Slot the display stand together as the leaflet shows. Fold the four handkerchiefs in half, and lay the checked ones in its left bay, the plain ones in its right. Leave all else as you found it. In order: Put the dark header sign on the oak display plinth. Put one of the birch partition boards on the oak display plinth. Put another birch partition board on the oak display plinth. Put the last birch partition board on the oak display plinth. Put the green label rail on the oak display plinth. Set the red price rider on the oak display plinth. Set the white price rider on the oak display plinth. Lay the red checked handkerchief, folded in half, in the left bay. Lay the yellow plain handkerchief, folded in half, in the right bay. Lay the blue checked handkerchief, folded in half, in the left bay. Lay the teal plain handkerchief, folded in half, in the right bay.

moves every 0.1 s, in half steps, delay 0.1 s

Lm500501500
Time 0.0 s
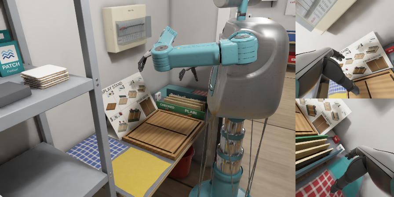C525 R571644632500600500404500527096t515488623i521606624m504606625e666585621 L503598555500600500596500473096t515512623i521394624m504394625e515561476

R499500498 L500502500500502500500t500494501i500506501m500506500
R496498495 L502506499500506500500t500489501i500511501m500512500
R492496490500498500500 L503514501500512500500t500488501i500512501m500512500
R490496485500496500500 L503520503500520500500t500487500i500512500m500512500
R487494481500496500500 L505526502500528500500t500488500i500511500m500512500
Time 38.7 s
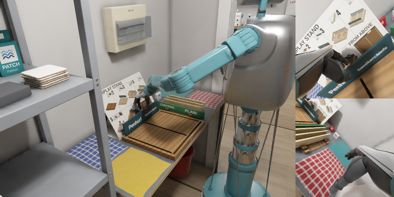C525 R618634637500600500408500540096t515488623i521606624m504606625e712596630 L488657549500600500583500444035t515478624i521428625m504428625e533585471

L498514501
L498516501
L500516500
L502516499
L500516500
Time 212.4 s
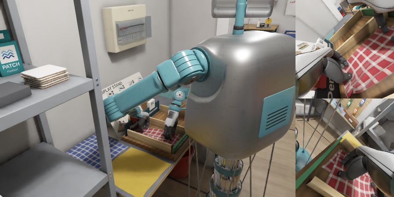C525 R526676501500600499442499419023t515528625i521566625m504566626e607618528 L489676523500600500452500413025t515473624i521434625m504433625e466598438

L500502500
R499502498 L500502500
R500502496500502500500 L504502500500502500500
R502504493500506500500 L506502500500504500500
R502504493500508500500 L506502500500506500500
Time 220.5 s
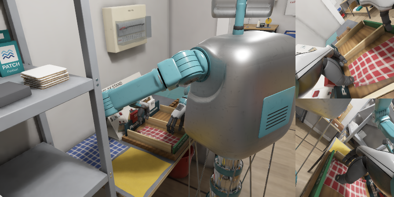C525 R531660496484598486428479434049t515515624i521579626m504579625e625622528 L489658518500600499455500411050t515486624i521421626m504421625e461590431

R502494527500532494500t500499500m500501500 L502500499500478500500
R502498535500532494500 L504500499501478502500
R501500538500532496500 L503500501501478502500
R499500539500534496500 L502500499500478500500
R499500539500534496500 L504500499500478500500
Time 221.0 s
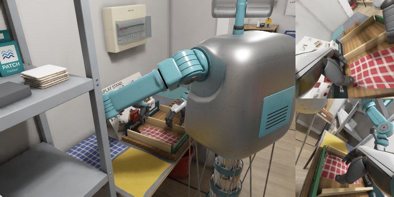C525 R532659505486598490411483458050t515514624i521579626m504579625e630624526 L490658519500600500474500403050t515486624i521421626m504421625e462592429

R499500539500532496500 L504500499500478500500
R501498538500532496500 L504498500502478499500
R501498538500532496500 L502500499500478500500
R499500539500532496500 L504500500500478500500
R499500539500532496500 L505500502500478500500
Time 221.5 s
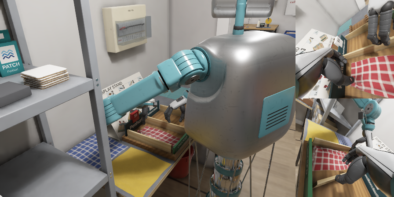C525 R532659516488599494402487488050t515514624i521579626m504579625e632626523 L491658519500600500495500400050t515486624i521421626m504421625e464596428

R502500540500534494500 L504500500500478500500
R500498540500534496500 L504500500500478500500e506510504
R499498539500532496500 L504500500500478500500
R501500538500532496500 L503498503501478502500
R502500540500532496500 L503500501501478502500
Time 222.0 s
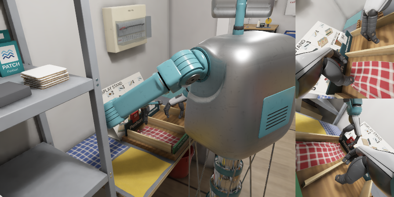C525 R532658527491600497402492518050t515514624i521579626m504579625e631628519 L492658519500600500516500401050t515486624i521421626m504421625e466599429

R500498540500532494500 L504500500500478500500
R500498540500532494500e483498500 L506500500500478500500
R500498540502534495500e485494512 L505500502500478500500
R500500540502534495500e485494510 L505500502500478500500
R499500539500532496500e483494513 L504500500500478500500
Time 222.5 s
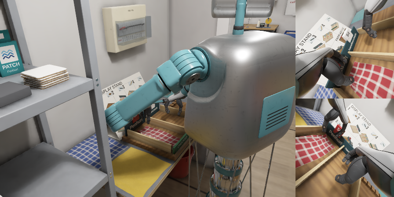C525 R533658538495600499412496548050t515514624i521579626m504579625e626627520 L493658519500600500536500407050t515486624i521421626m504421625e469604431

R501498536500530496500e485490516 L503500501500478500500
R502498533500526496500e483492513 L503500501500480500500
R500500528500522496500 L503500501500486500500
R499500522499518498500 L502500499500488500500
R501500515499512498500
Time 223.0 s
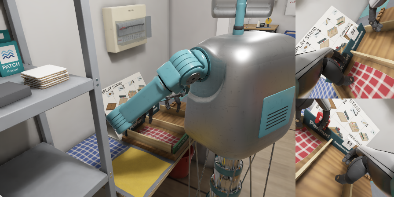C525 R533658547499600500426500568050t515514624i521579626m504579625e622626522 L494658520500600500552500414050t515486624i521421626m504421625e472607433

R501500508502506499500 L502500499498496501500
R500500504502502499500
hold
hold
hold
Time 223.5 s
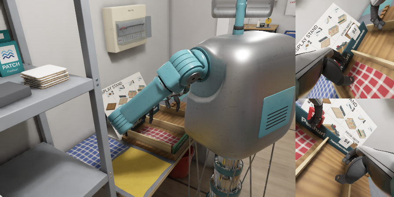C525 R533658549500600500429500571050t515514624i521579626m504579625e621625522 L494658519500600499554500416050t515486624i521421626m504421625e473608434

B496497500
B486491500
B472484500
L506496498503500501500 B462479500
B461478500
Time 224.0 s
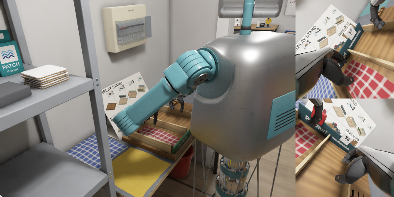C525 R544658543500600500429500571050t515514624i521579626m504579625e632625516 L505658513500600500554500416050t515486624i521421626m504421625e484608427

B467481500
B480488500
B493497502
B499503509
B498506521
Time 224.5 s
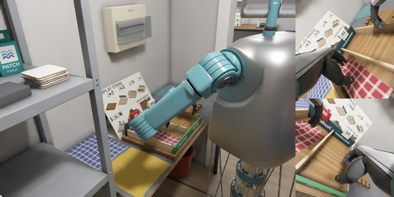C525 R553658536500600500429500570050t515514624i521579626m504579625e641626510 L514658507500600500555500417050t515486624i521421626m504421625e494608420

B494508534
B491510546
B489511555
B487512563
B486514568
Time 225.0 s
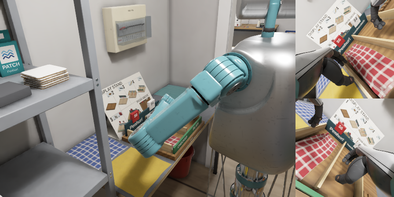C525 R533658517500600500417500555050t515514624i521579626m504579625e625625508 L501658481500600500570500428050t515486624i521421626m504421625e497608392

B485515572
B485515573
B485514572
B486514569
B487513564
